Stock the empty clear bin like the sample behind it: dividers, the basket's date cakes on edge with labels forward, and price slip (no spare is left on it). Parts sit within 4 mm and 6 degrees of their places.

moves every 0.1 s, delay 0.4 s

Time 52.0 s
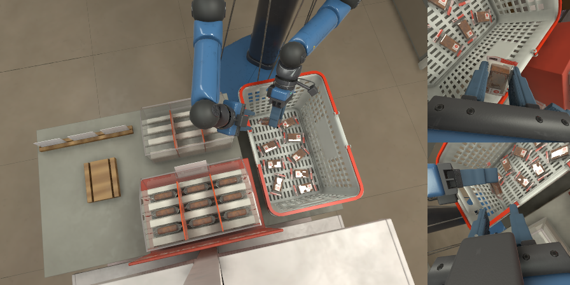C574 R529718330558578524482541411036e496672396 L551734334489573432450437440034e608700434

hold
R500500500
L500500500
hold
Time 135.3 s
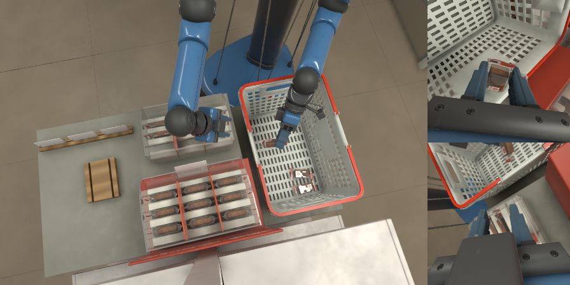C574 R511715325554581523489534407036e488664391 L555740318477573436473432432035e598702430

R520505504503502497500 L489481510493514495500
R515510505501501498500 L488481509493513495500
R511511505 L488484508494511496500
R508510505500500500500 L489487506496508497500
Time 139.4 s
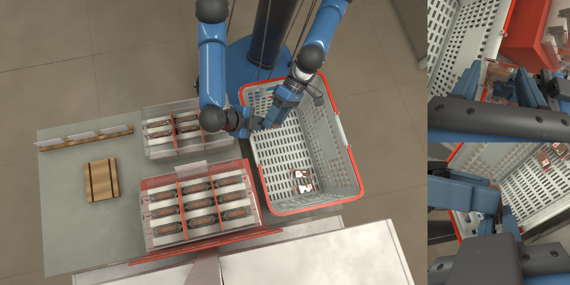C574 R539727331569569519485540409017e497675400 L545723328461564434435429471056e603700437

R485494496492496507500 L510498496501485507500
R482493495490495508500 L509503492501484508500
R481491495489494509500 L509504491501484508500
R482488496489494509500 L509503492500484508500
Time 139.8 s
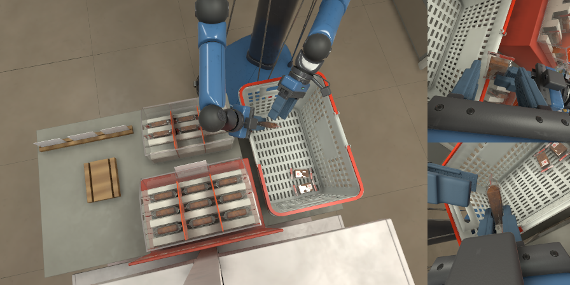C574 R538727331569571518485537408017e497676400 L550717334462563432437429469056e606697444

R484486498489495510500 L508503492500484509500
R485485499489495511500 L508504492500484510500
R485484499489496511500 L507503492500485510500
R484484499490496510500 L506504492500485510500
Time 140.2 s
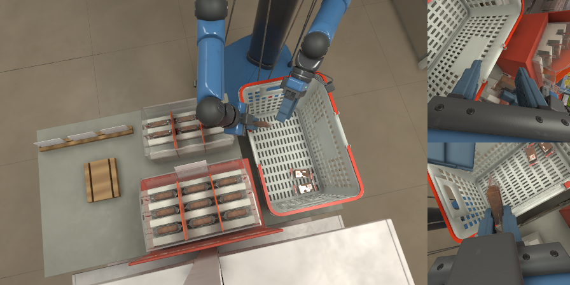C574 R530723329557582510490519402017e497679403 L554718331473560425458422454056e608697444

R482485499490496510500 L506504492500485510500
R480486499490496511500 L506505492500485510500
R478487499490496512500 L506505492500485510500
R476488499490496512500 L507505492500485510500
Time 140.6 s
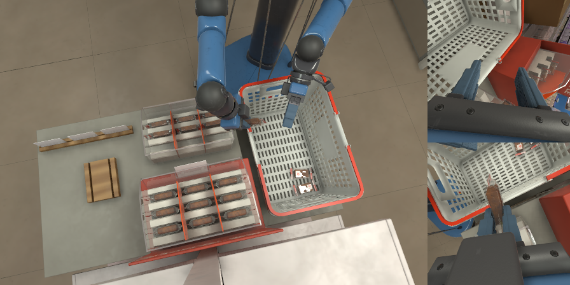C574 R523716328543590499495501400017e497682407 L558719327483556419482417447056e608697442

R475489499491495511500 L507505492500485510500
R474488498491495511500 L506505492500485510500
R475488498491495511500 L506505491500484510500
R478489499492495510500 L507506492500484509500
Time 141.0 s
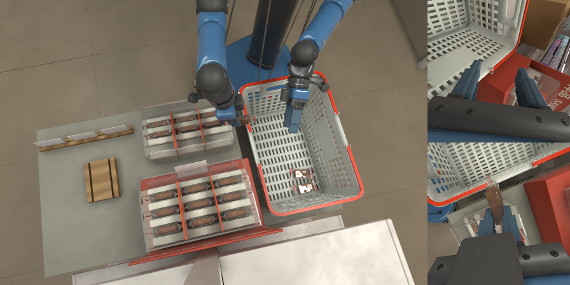C574 R514710328527595486502485401017e497685410 L561722323493554416507416445056e607699439

R482490500494496508500 L506505492500484509500
R486492500495497506500 L506505492500484509500
R491495500497499504500 L507505492500484509500
L507505493499484509500
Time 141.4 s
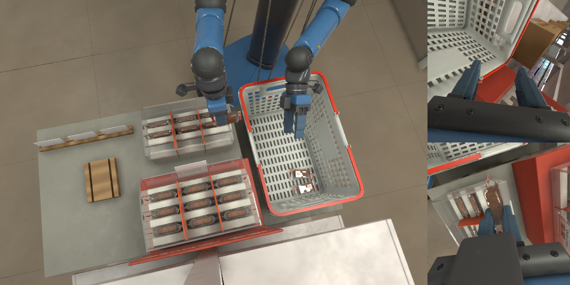C574 R504705327515596475512474404017e496686412 L563724320504554416530419449056e606700435

L507506494499484508500
L507505494500484508500
L507505494500484508500
L507505494500484508500
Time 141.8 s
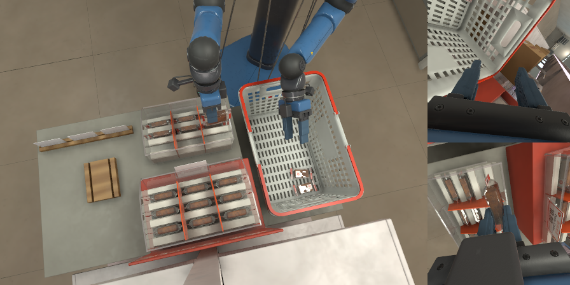C574 R497702327507595468519468407017e495687414 L566726316517555418552424460056e602701430

L506505495500484508500
L505506495500484508500
L505506496500484507500
L505505496500484507500
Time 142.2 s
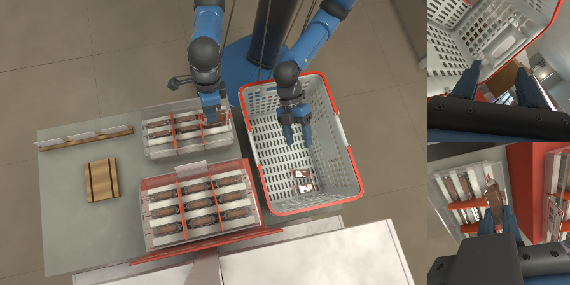C574 R497702327506595468519468407017e495687414 L570729313531557424571433478056e597703422

L505505497500484508500
L505506497500483508500
L504506497500483508500
L503506497499484508500
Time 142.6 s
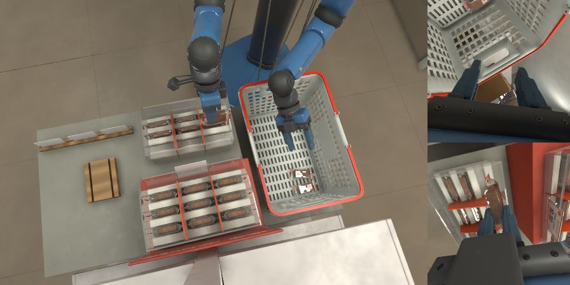C574 R497702327506595469519468407017e495687414 L572732311542561433581442498056e592703415

L503507497499484508500
L503507498500484508500
L502506498500484509500
L502507497499484509500
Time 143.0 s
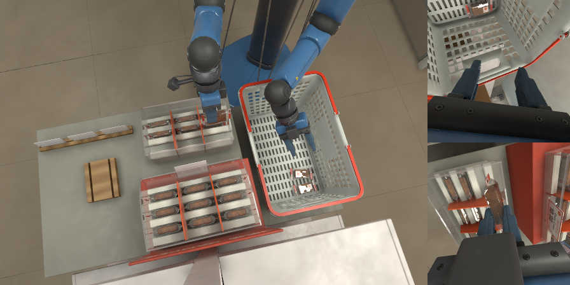C574 R497702327506595468519468407017e495687414 L574734310549566443586451517056e589703410

L502507497499485508500
L502507497499485508500
L502507497499484509500
L502507497499484509500
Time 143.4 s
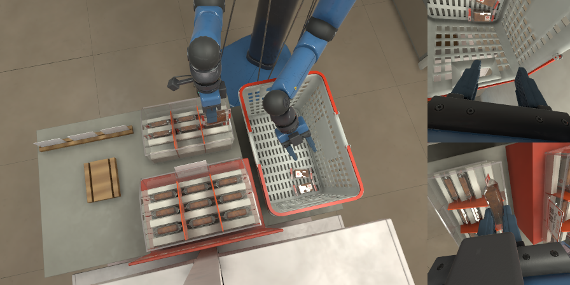C574 R497702327506595469519468407017e495687414 L575738308553573456584464541056e584702402

L502508497499484509500
L502508497499484509500
L502508497499485509500
L502508497499485509500
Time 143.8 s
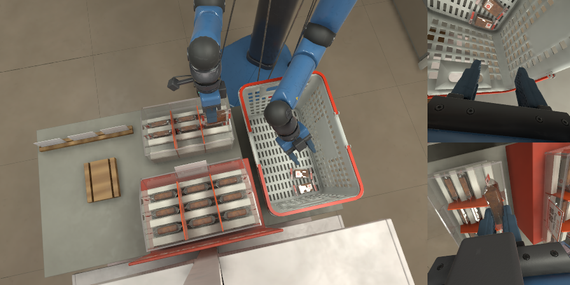C574 R497702327506595469519468407017e495687414 L576741307552579468575475562056e582701396

L502507497499484509500
L502508497499484508500
L501508497499484508500
L501508497499484509500
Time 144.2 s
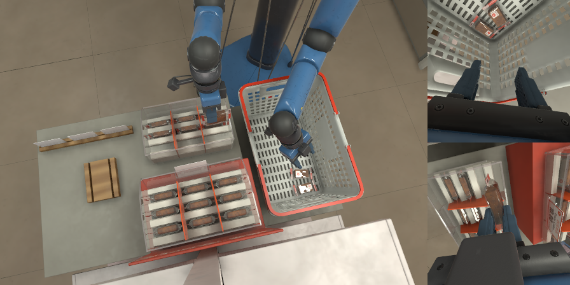C574 R497702327506595469519468407017e495687414 L577745306548584477563485577056e581700392

L502508497499485509500
L502508496499485508500
L502508497499484508500
L502509497499484509500
